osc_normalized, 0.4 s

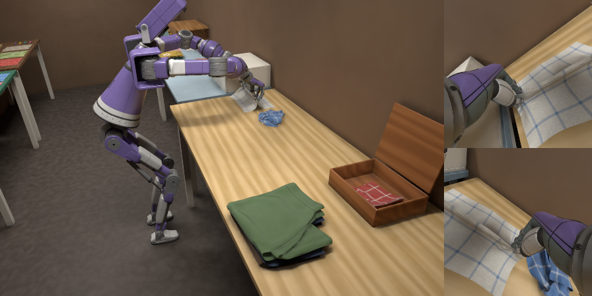R 669 -49 69, 0 0 -100, 100 0 0, 0, tips 13 39 124, 21 45 124, 4 50 126, -13 47 122. L 670 163 65, 1 0 -100, -100 1 -1, 0, tips 15 -41 125, 23 -53 126, 2 -47 124, -12 -47 121. Base. Camera -70 -1841 820, 24 84 -49, 95 -30 -5

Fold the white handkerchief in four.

[0.000, 0.001, 0.282, 0.000, 0.000, 0.000, 1.00, 0.000, 0.000, 0.000, 0.000, 0.000, 0.000, 0.000, 0.000, 0.000, 0.000, 0.000, 0.000, -0.003, 0.019, 0.318, 0.000, 0.000, 0.000, 1.00, 0.000, 0.000, 0.000, 0.000, 0.000, 0.000, 0.000, 0.000, 0.000, 0.000, 0.000, 0.000, 0.000, 0.000, 0.000]
